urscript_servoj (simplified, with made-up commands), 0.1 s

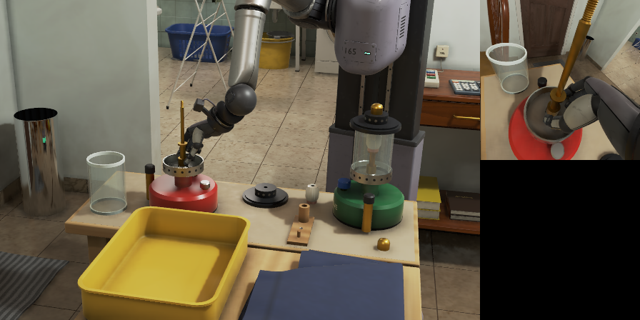R joints 118 5 7 91 108 55 18, 524 -272 123, 48 -25 -84, -60 -79 -11, 18, tips 13 18 104, 13 61 105, 5 36 62, -9 34 55. Torso joints 824. Base. Camera 1799 522 720, -83 -42 -37, -46 89 2
servoj([2.0522, 0.0812, 0.1252, 1.5846, 1.8932, 0.9568, 0.3091])
rq_move(197)
set_thumb([0.013, 0.018, 0.104])
set_index([0.013, 0.061, 0.105])
set_middle([0.005, 0.036, 0.062])
set_ring([-0.009, 0.034, 0.055])
set_torso([0.824])
set_base([0.000, 0.000, 0.0000])

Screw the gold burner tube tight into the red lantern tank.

servoj([2.0707, 0.0775, 0.1093, 1.6288, 1.8363, 0.9083, 0.3106])
